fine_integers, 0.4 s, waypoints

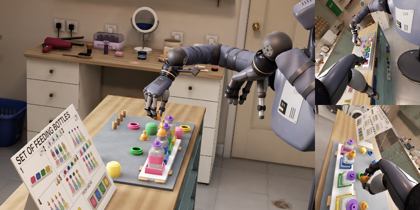R 485 -274 154, 1 -1 -100, 86 52 0, 17, tips 15 31 124, 23 63 125, 6 62 125, -10 42 56, -22 42 51. L 370 200 342, 0 0 -100, -9 100 0, 96, tips 15 12 123, 21 -106 124, 4 -106 125, -13 -107 122, -28 -104 102. Camera 1022 1429 784, -29 -91 -32, -96 28 7
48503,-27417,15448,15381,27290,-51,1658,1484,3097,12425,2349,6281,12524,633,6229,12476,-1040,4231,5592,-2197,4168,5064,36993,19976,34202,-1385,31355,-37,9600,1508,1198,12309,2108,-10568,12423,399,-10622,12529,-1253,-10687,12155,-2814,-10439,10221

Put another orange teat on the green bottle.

46135,-23808,16284,15219,27450,6,212,1584,4094,12148,2282,5722,12317,611,5758,12294,-1016,4217,5609,-2149,4126,5116,37025,19989,34189,-1387,31351,-44,9600,1508,1198,12309,2108,-10568,12423,399,-10622,12529,-1253,-10687,12155,-2814,-10439,10221
